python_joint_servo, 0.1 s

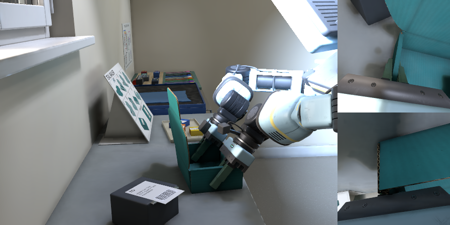R joints 129 26 -97 106 -127 77 -97, 611 -72 846, 63 3 -77, -5 100 0, 9. L joints 142 34 -113 115 -123 70 -86, 592 142 846, 64 3 -77, 5 -100 1, 9. Torso joints 281. Base. Camera 788 1132 1282, -8 -97 -23, -99 9 -4
right.servo_j([2.256, 0.460, -1.698, 1.849, -2.213, 1.337, -1.688])
right.gripper.move(0.009)
left.servo_j([2.487, 0.596, -1.972, 2.006, -2.155, 1.216, -1.502])
left.gripper.move(0.009)
torso.move(0.281)
base.move(0.000, 0.000, 0.000)

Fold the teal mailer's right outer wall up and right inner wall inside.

right.servo_j([2.228, 0.461, -1.723, 1.846, -2.259, 1.311, -1.678])
right.gripper.move(0.020)
left.servo_j([2.453, 0.604, -1.995, 2.008, -2.215, 1.189, -1.481])
left.gripper.move(0.020)
torso.move(0.280)
